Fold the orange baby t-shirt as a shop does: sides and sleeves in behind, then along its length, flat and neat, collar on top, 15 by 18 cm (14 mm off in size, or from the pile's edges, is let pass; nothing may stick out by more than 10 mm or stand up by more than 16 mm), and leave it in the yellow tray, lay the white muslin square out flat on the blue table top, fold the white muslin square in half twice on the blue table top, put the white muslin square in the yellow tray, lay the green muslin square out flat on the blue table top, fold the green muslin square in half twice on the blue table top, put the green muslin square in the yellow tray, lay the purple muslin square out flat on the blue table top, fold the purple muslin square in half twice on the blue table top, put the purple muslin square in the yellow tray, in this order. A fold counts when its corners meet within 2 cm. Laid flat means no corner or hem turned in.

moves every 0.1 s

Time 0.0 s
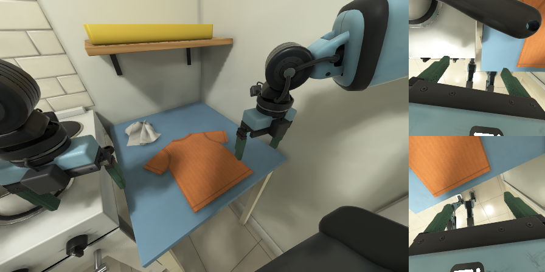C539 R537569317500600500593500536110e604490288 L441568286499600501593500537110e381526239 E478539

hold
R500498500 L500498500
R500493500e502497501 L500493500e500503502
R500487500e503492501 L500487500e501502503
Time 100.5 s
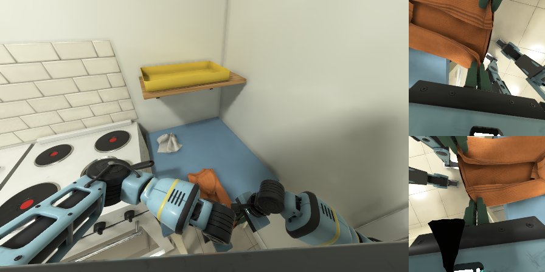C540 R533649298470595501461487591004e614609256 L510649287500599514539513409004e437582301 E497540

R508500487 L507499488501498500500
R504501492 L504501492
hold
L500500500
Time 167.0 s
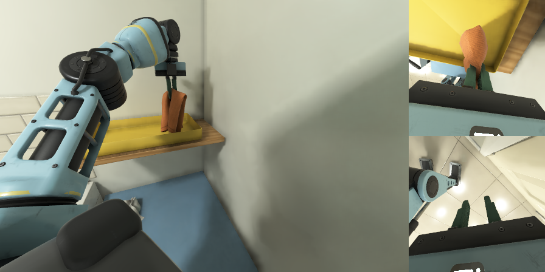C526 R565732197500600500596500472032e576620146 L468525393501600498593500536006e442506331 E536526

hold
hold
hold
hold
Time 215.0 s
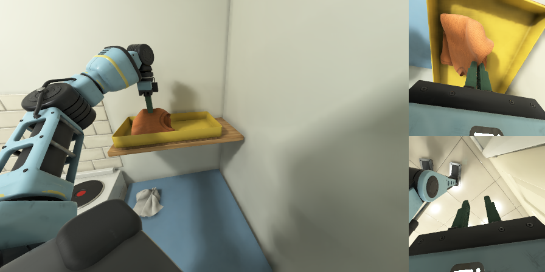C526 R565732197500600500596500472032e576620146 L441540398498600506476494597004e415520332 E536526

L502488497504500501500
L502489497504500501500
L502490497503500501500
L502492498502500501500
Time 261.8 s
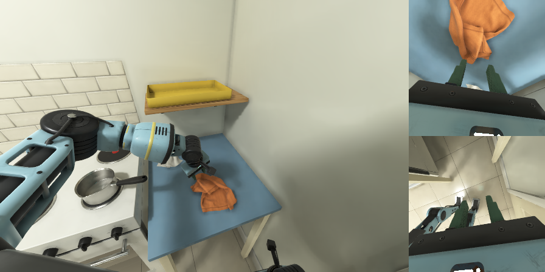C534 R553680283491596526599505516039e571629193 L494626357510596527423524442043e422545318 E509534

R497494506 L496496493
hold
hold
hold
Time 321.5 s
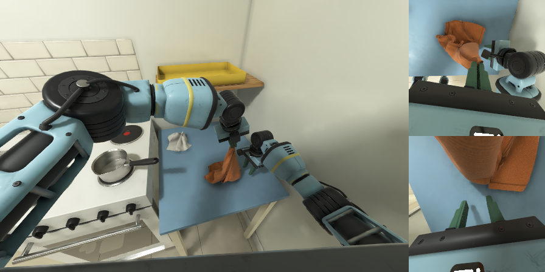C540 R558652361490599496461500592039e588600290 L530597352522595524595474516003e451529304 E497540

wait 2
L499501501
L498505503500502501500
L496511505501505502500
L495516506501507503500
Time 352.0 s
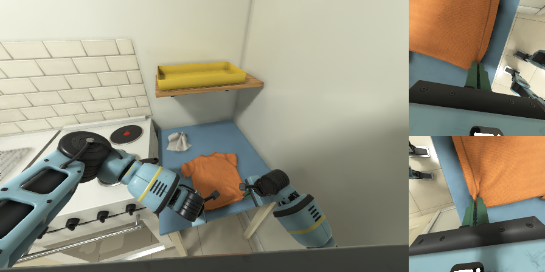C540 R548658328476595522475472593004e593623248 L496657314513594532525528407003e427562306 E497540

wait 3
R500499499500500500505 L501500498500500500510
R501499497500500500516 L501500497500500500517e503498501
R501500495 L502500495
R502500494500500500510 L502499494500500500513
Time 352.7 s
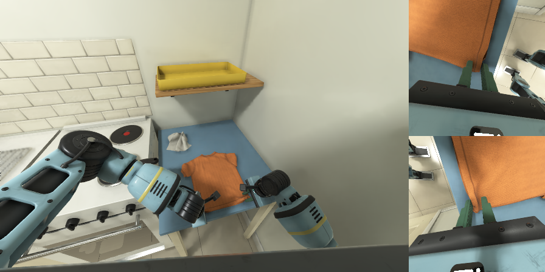C540 R548657326476595522475472593020e594623247 L497657313513594532525528407020e428562306 E497540

R502498493 L502498493
R502495492500500500506 L501496493499500500506
R502485492 L502487492
R503476492e503498500 L502477492500500500500
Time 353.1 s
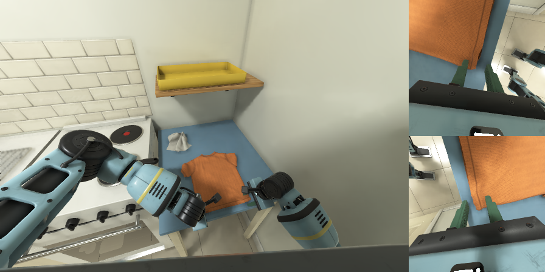C540 R549654323476595522475472593036e596623244 L497655309513594531525527407036e428561306 E497540

R502473495e501498503 L502471494
R502476498501501499504 L500470497500499500503
R506480504503504498500 L498473499498496501500
R510485509505507498500 L496476500496493502500
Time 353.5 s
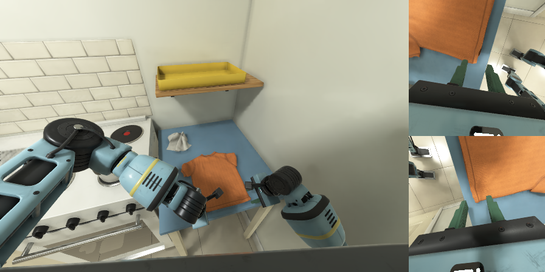C540 R550645322477594524476471593040e597622246 L498644308513594531526527407039e426553307 E497540

R512489513506509497500 L495478502496492502500
R514492515507510496500 L494481503496491502500e498483500
R513494515507510496500 L494485504496491502500
R510496512506508497500 L495488504496493502500
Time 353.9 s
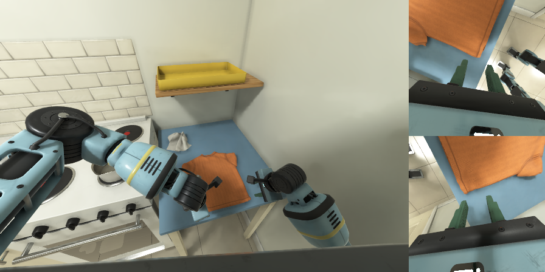C540 R556640329487592536489462592040e597622247 L495634309506596526538522410039e425546307 E497540

R506498507504505499500 L497494502498496501500
R502499503
hold
L500500500
hold
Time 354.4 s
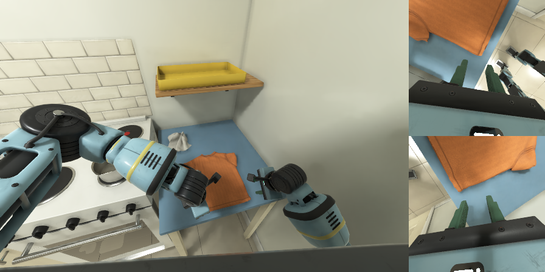C540 R558640331489591540493459591040e597622247 L494633310504597525541521411039e425545307 E497540

R497500502499502500500 L499500499500497500500
R494500503499505501500 L499501498500495499500
R492500505499507502500 L499502497500493498500
R492501506499509503500 L499502497500492498500
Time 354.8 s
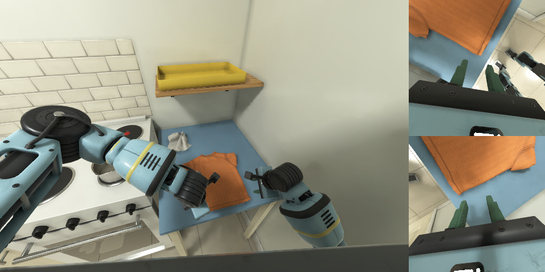C540 R556640332490591539499460592040e594623249 L494633309504597525547520414039e424546307 E497540

R490500507498510503500 L499501497500491498500
R489500508498511503500 L499502496501489498500
R488500509498512504500 L499502496501488497500
R487500509498513504500 L499502495500488497500
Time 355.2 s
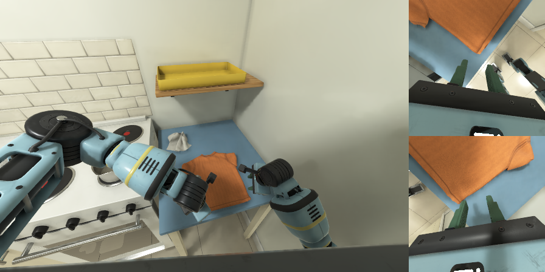C540 R552640335492592539514463592040e586625252 L493634307503596526559519421039e424549306 E497540

R486500509498514504500e474504510 L498502495500487497500
R485500510498515504500 L498503495501486497497
R485500511498515505500 L498503495501485497500e501506500
R484499512498516505497 L498503495501485497500
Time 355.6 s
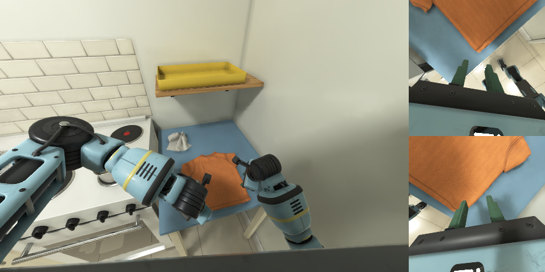C540 R545640339494593537538468587040e576626257 L493635305502596528576516437036e423552306 E497540

R484500511497516505500 L498503494500485497500
R483501511497516505500 L498504493500484497500
R484500512497517505500 L498503494501484496500
R484500512497517505500 L498503494501484496500
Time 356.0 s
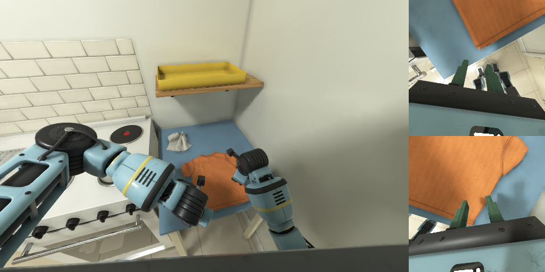C540 R538640345495594534560476576037e565625262 L492636302501596529589512457036e423556306 E497540

R483500511498516505500 L498503495501485497500
R483500511498516505500 L498503494501485497500
R484500510498516504500 L498503494501485497500e500508499
R485499510498515504500 L498503494500486497500e500507499
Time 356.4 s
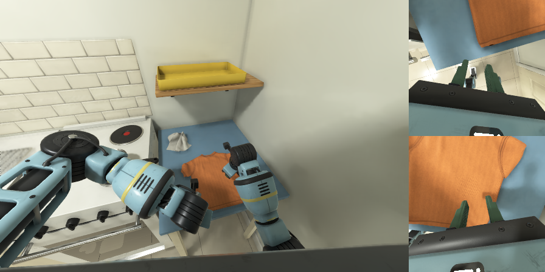C540 R531640349496595532579483559037e555622266 L491638300499595530597508478036e422561305 E497540

R486500510498514504500 L499503495500487497500e500508499
R487500510498513504500 L499502495501487497497
R487500509498512504500 L498502495501488497500
R488499508498512504500 L498502496501489498500
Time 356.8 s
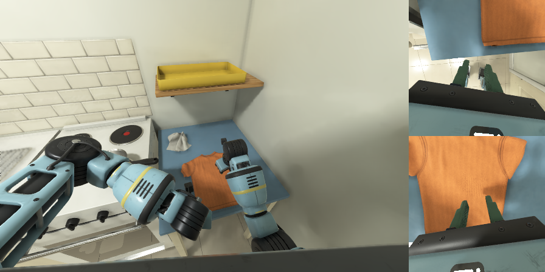C540 R526640353497595530589489545037e547619270 L490638298498595530600504495033e422565304 E497540

R490500507498511503500e492494507 L498502496500490498500
R491500506499509503500e499495508 L500502497500492498500
R492500505499507502500e499495506 L500502498500493498500
R494499504499506502500e496496505 L500501498500494499500
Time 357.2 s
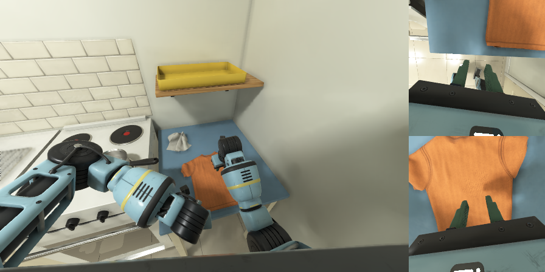C540 R521640356496596528595495530037e545617273 L490639296496595530599500510033e422568304 E497540

R496499503 L499501498
L499501499500499500500
L500499500
R500500499500501500500
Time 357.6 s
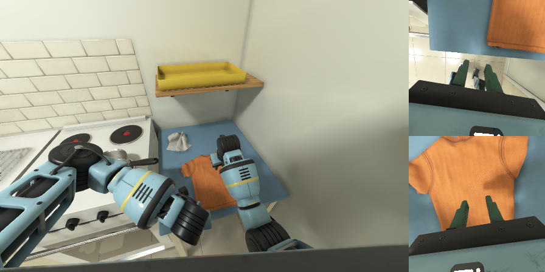C540 R521639357496596527596496527037e544616274 L490639296496595530599500514033e422568303 E497540

hold
R500501500500500500500
hold
Re506500502
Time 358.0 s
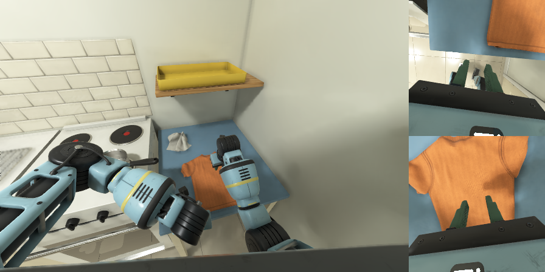C540 R520640357496596527596496527037e544616273 L490639296496595530599500513033e422568303 E497540

Re510500503
hold
hold
hold
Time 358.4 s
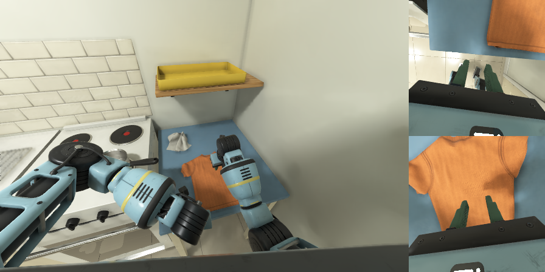C540 R521640357496596527596496527037e546616274 L490640296496595530599500513033e422568303 E497540

B502498502
B509492508
B518484517
L502501503500500500500 B527477524
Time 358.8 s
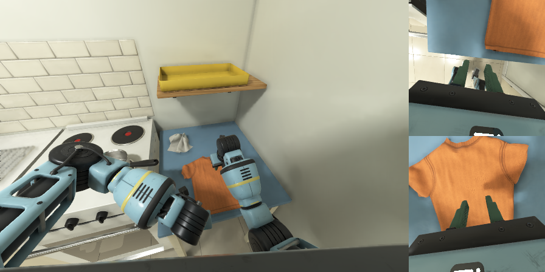C540 R521639357496596528596496527037e546616273 L490639296496595531599500513033e422568304 E497540

L502501503 B532473528
B532472529
B527476526
B520482519
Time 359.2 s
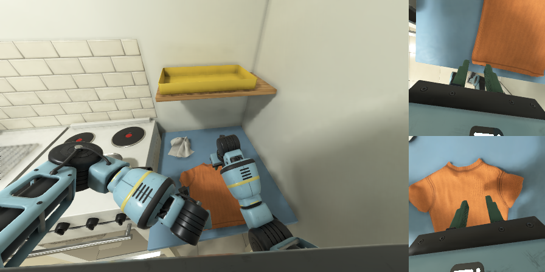C540 R520640357496596527596496527037e546616274 L489640296496595530599500513033e421568303 E497540

B510491509
hold
hold
hold
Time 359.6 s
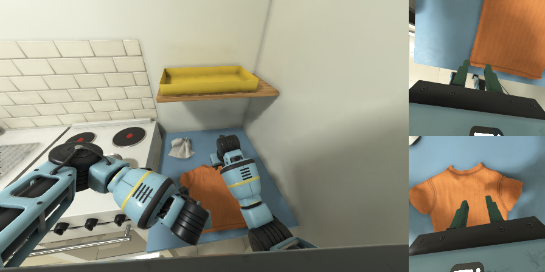C540 R521640357496596527596496527037e547616275 L490639296496595531599500513033e422568304 E497540

hold
hold
hold
hold
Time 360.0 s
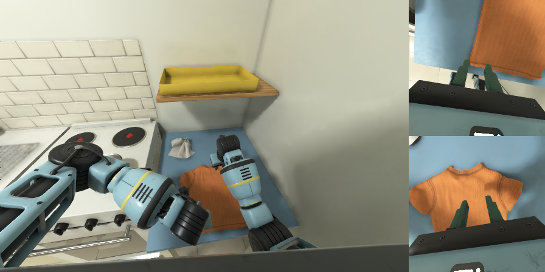C540 R520640357496596527596496527037e546616274 L490640296496595530599500513033e422568303 E497540

hold
Re510500504
Re523499509
R501500501e530497512
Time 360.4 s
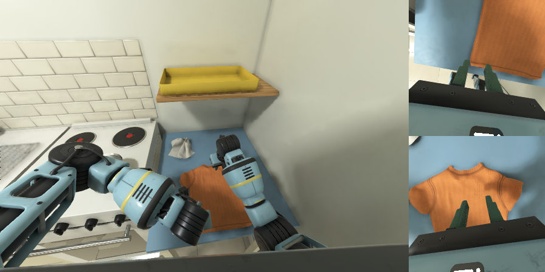C540 R520640357496596527596496527037e551616276 L490640296496595530599500513033e422568303 E497540

R501499501e531494513
Re531492514
Re530490514
Re529488514
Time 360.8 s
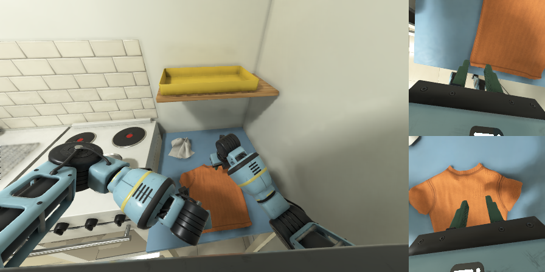C540 R520640357497596527596496527037e564613282 L490640296496595530599500513033e422568303 E497540

Re527486515
Re526484515
Re518488510
hold
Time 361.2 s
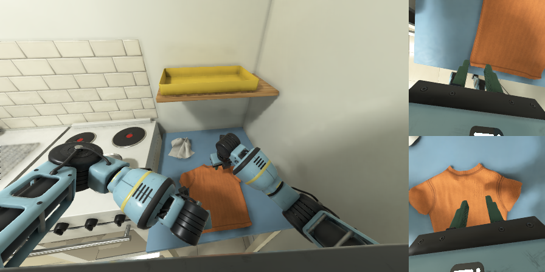C540 R520640357496596527596496527037e574607288 L490639296496595531599500513033e422568303 E497540

R500500500
hold
hold
R491500498 L499502500
R482500496499499500500 L499504500
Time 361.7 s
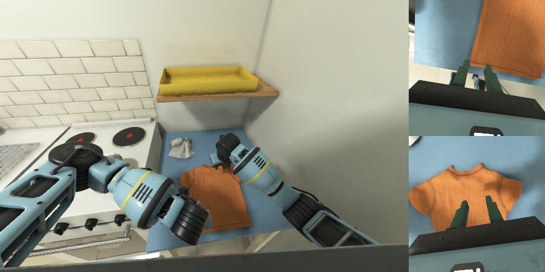C540 R520640357496596527596496527037e573607288 L490640296496595531599500513033e422568303 E497540

R474500495498498499500 L498505500
R471500494497498499500 L498506500499500500500
R468500493497498499500 L497507500
R466501493497497499500 L497508500
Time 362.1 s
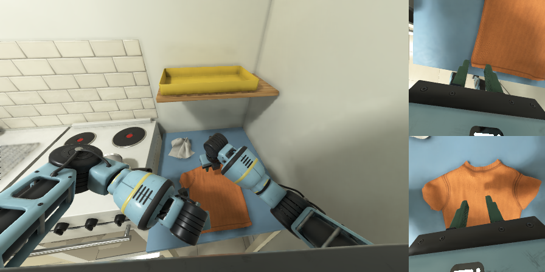C540 R509640355496597523595496530037e564606290 L489642296496595530599500513033e421570303 E497540

R464501492497497499500 L497509500
R464501492497497499500 L498510500
R465502492498498499500 L498510501499500500500
R467503492498498499500 L499511500
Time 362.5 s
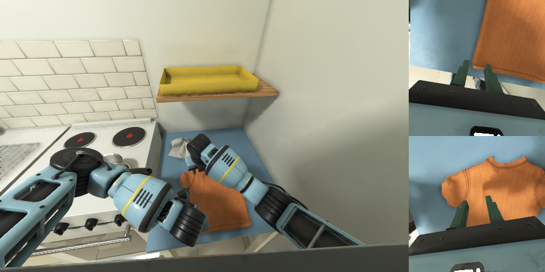C540 R492641351497598519594496534037e551603292 L488646296496596529599500513033e420572302 E497540

R469504493498498499500 L500511500
R471504493498498500500 L500510500
R475504494 L500510501
R479505494 L500510500e502503499
